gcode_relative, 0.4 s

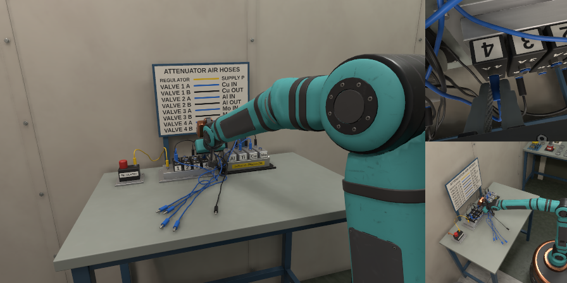R 874 69 90, 83 2 -56, -2 100 0, 11. Camera -80 308 380, 93 -27 -24, -29 -96 -4

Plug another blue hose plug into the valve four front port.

G91 G1 X1.4 Y0.1 Z12.0 A0.0 B0.0 C0.0 S0.0
